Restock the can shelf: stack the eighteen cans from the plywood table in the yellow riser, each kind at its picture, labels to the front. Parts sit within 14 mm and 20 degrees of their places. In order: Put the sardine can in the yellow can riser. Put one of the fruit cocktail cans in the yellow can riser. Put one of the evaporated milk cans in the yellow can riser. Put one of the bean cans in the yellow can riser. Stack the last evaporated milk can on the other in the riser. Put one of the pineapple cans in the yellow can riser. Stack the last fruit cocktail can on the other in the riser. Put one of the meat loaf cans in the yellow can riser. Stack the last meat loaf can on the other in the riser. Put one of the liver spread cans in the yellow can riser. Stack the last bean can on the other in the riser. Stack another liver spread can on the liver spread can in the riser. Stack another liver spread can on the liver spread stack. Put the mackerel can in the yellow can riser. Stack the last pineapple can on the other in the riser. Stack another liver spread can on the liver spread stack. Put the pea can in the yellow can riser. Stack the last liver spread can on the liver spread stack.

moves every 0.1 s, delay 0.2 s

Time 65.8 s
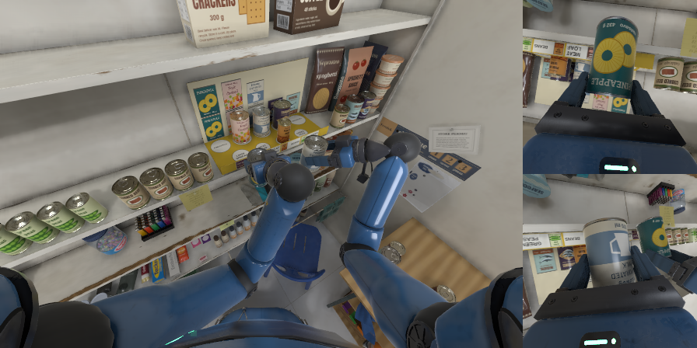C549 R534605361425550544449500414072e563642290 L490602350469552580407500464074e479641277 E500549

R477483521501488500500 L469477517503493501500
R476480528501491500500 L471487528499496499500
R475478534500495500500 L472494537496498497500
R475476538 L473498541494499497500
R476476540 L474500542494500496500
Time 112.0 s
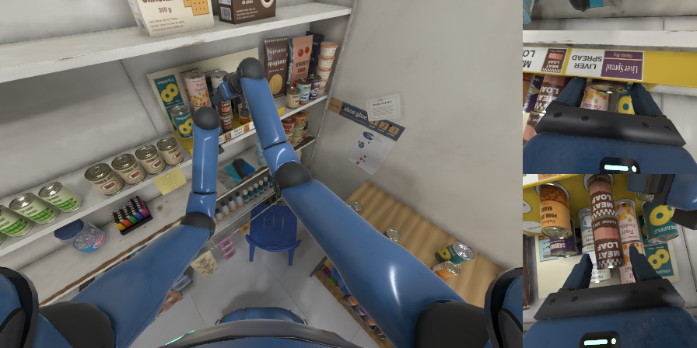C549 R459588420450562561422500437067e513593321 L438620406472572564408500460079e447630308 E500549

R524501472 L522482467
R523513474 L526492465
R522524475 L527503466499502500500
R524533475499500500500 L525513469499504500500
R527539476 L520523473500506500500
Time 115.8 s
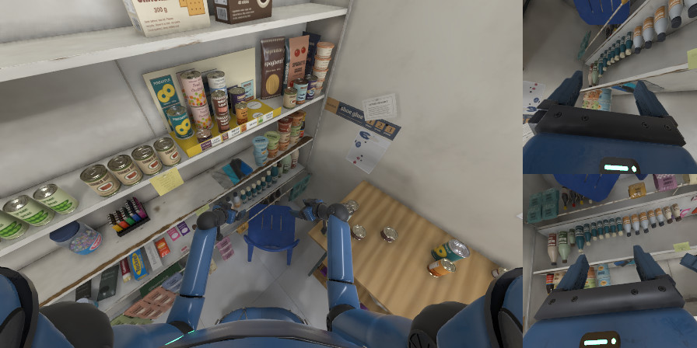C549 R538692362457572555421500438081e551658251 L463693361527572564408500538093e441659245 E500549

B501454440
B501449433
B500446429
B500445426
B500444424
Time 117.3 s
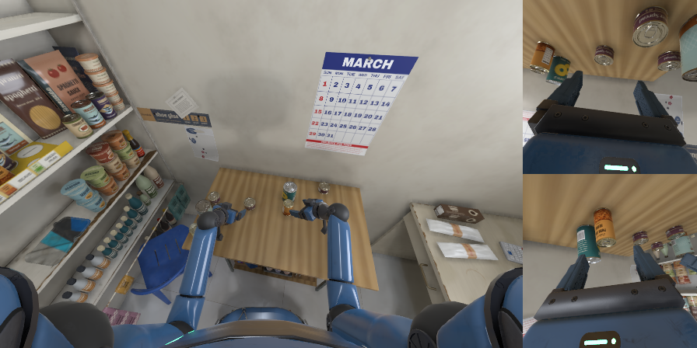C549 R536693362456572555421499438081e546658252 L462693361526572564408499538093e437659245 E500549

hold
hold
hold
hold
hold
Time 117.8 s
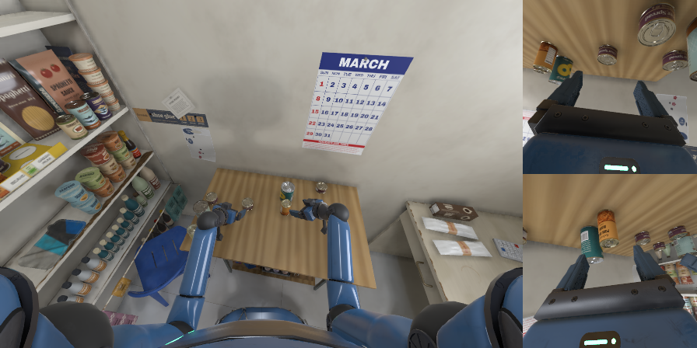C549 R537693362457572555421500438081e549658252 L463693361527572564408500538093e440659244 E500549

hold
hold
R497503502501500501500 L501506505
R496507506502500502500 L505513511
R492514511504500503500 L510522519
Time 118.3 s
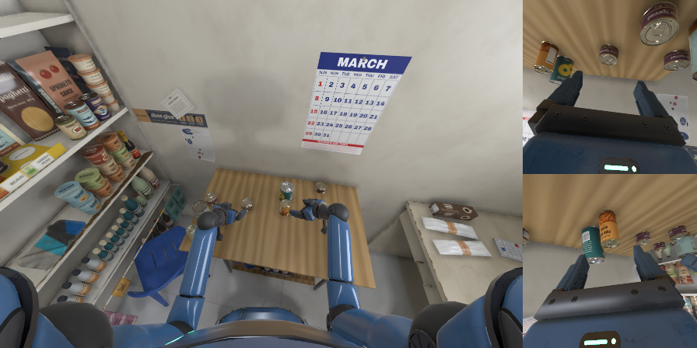C549 R537693362457572555421500438081e548658252 L463693361526572564408500538093e438659244 E500549

R489520516506500504500 L512530526500501500500
R486525519506500504500 L514535531
R485526520505500504500 L514537532
R486522517 L513535530
R488518513501500501500 L511532528500501500500
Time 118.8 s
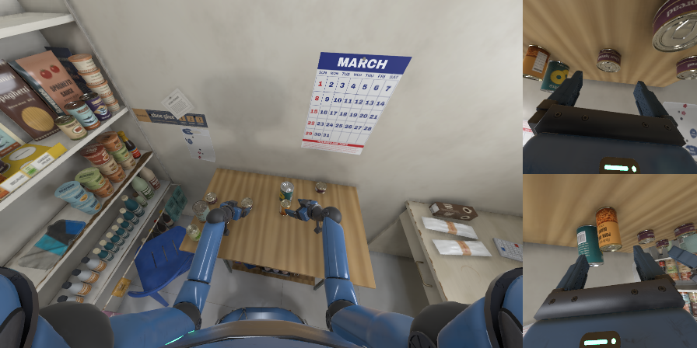C549 R532701369453565560421500438081e548658255 L468707373527572564408500539093e440658257 E500549

R491514511 L510526522
R493511508 L508519517
R496508505 L505512511
R497504503 L502507506
R498501501 L500503502
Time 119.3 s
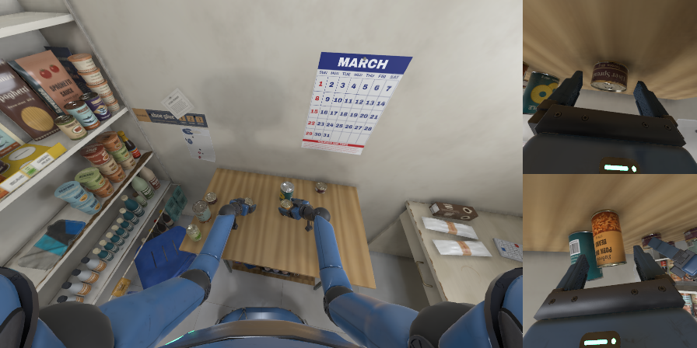C549 R526711376451562562422500438081e548656263 L474723387528572564408500540093e444652275 E500549

L500500501
hold
hold
hold
hold
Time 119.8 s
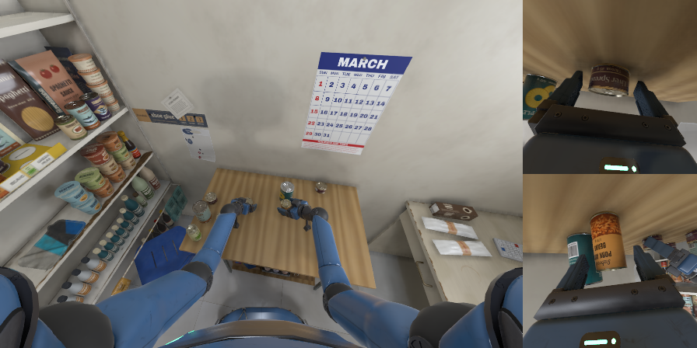C549 R525712377451562562422500438081e548656264 L475725389528572564408500540093e445651279 E500549

R501500500
hold
hold
hold
R500500500500500500462 L500500500500500500462
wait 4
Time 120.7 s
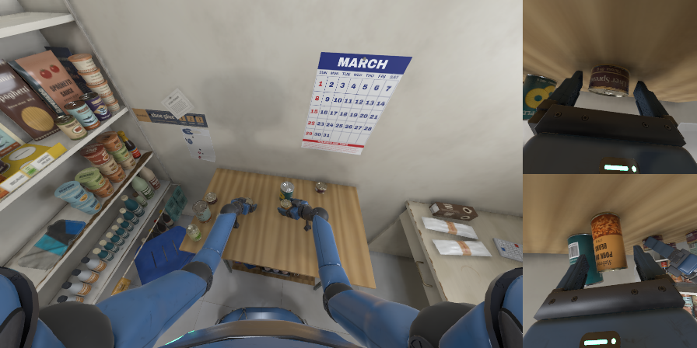C549 R525713377451562562422500438081e548656264 L475725389528572564408500540093e445651279 E500549

hold
hold
hold
R500496500 L500497500
R500490499 L500493500
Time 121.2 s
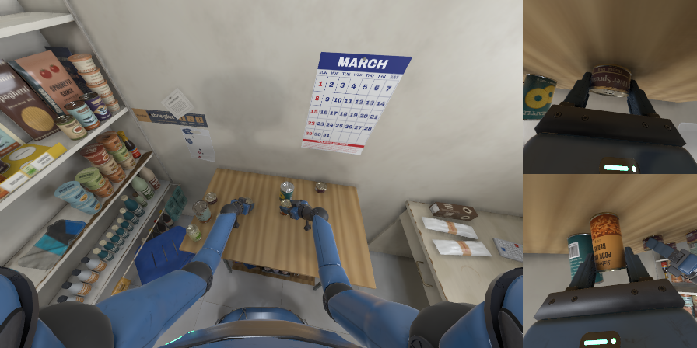C549 R525713377451562562422500438052e548656264 L475725389528572564408500540064e445651279 E500549

R500480500 L500486499
R500468501 L500477499500499500500
R499457504501503500500 L500468499
R497450507501505500500 L500461499500497500500
R496446510500507501500 L500456499500495500500
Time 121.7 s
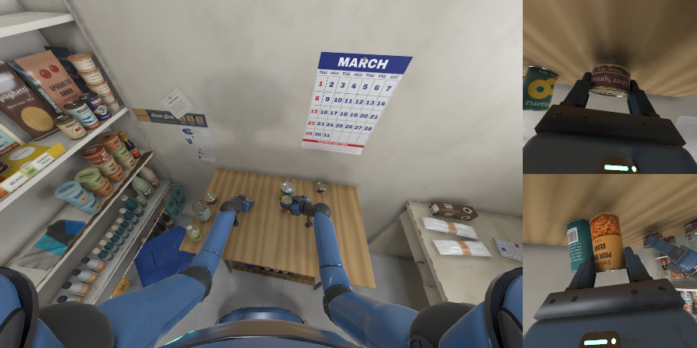C549 R526702378452562562421500439052e548656262 L475717388527572564408500539064e445652276 E500549

R497446512500508501500 L500455499500494500500
R496446513500509500500 L500454499500493500500
R496446513501509500500 L500454499500492500500
R496446512501509500500 L500454498500492500500
R497446512500509500500 L500454498500492500500
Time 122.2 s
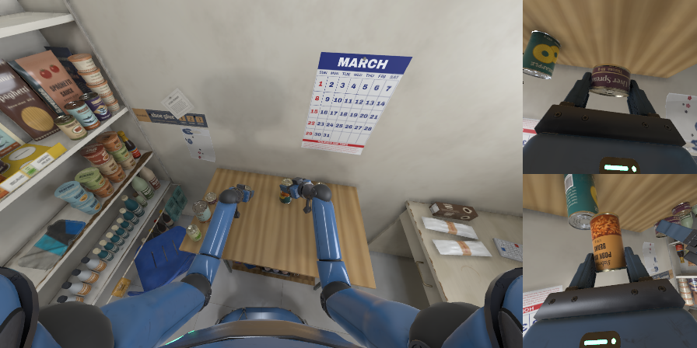C549 R524676383460562568414500450052e546655265 L475696388521572566405500530064e445654271 E500549

R496447513500508500500 L499454498500492500500
R496447513501508500500 L499454498500492500500
R496446512501509501500 L500454499500492500500
R496446512500509501500 L500455499500492500500
R497446512500509500500 L500453498501492500500
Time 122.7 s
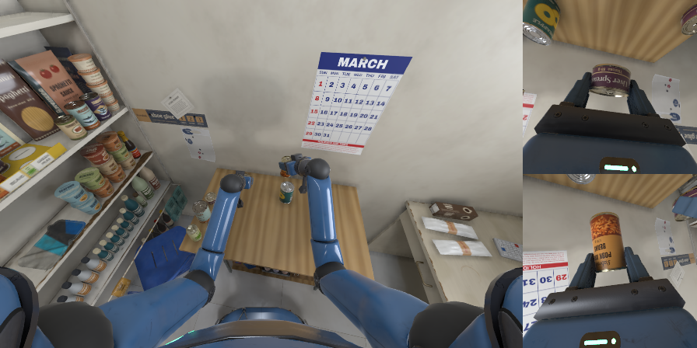C549 R522644391474562574406500466052e543651278 L474668387509572568401500513064e447653274 E500549

R497446512500509500500 L499454498501492500500
R496447512500509500500 L499455498500492500500
R496446512501509500500 L500454498500492500500
R496446511501508500500 L499454498500492500500
R497447511500508500500 L499455497500492500500
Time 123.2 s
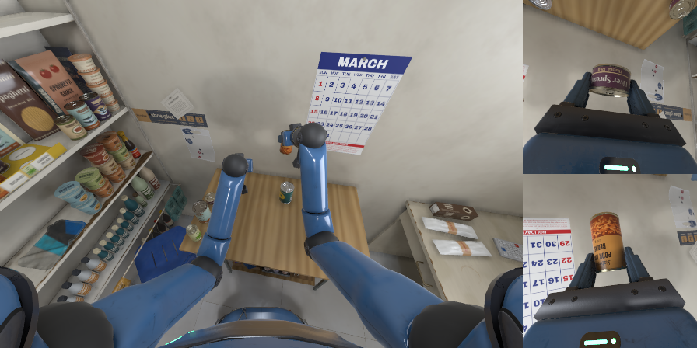C549 R520615398487562577401500483052e537639297 L474643386499572570400500498064e452648283 E500549

R497449511500508500500 L500459497500493500500
R497454509501508500500 L500466498500494500500
R498465506501506500500 L500474498500496500500
R499477504500504500500 L500483498500497500500
R499487502 L500490499
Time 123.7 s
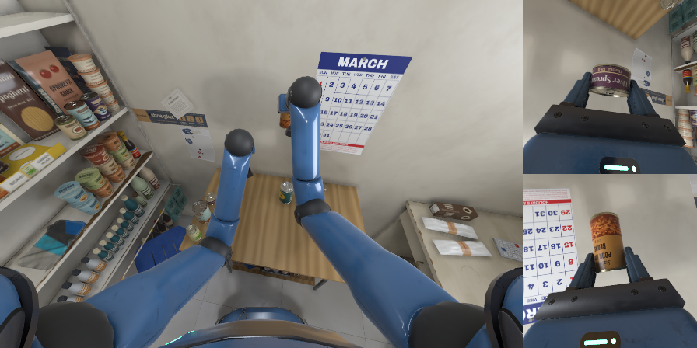C549 R519588404499562579400500499052e530620313 L474622385490572569401500485064e459640294 E500549

R499494500
R500498499501500500500
hold
R500499499
B500501502
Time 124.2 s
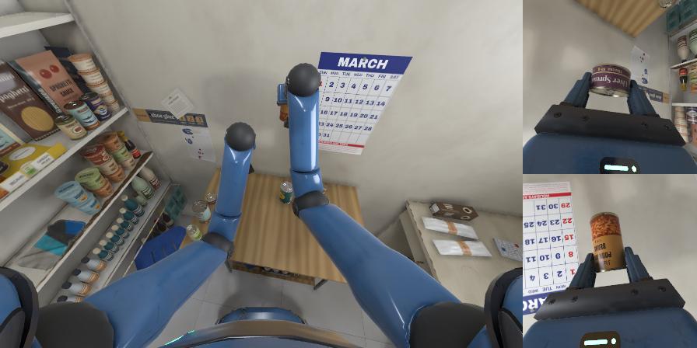C549 R518584405501562579400500501052e528615317 L474618385488572568401500483064e461637297 E500549

B500505510
B501510520
B501515531
B501520541
B500525550
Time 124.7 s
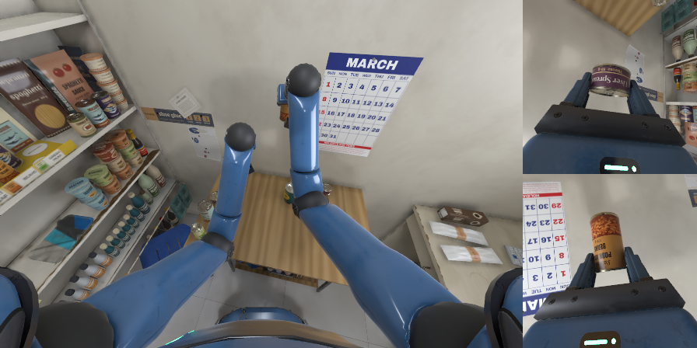C549 R518584405500561579400499501052e528615316 L473618385488572568401500483064e461637297 E500549

B500529558
B500533565
B501535570
B500536573
B500537577
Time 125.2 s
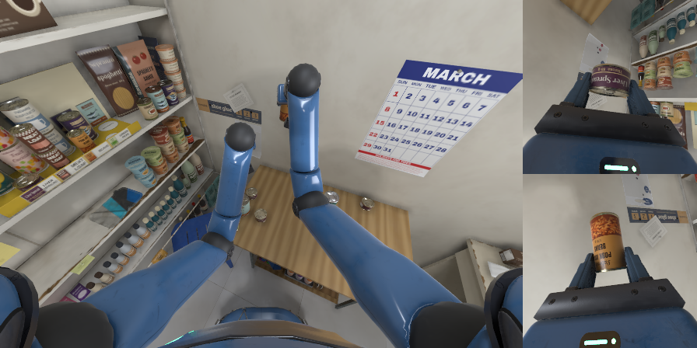C549 R518584405501562579400500501052e532615315 L474618385488572568401500483064e464637297 E500549

B500538578
B500538578
B499538576
B500536573
B500533568
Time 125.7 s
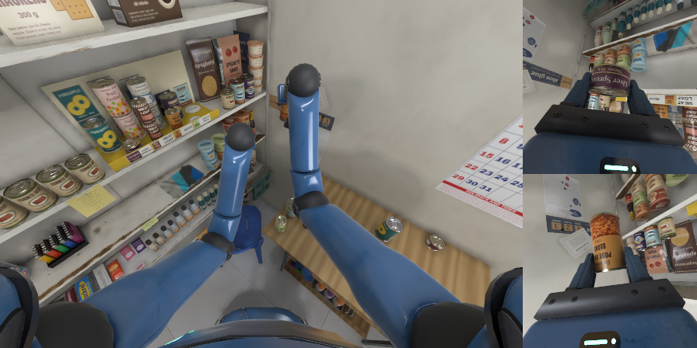C549 R518584405501562579400500501052e528615316 L474618384489572568401500483064e461637296 E500549

B500530562
B500526554
B501522546
B501518536
B501513527
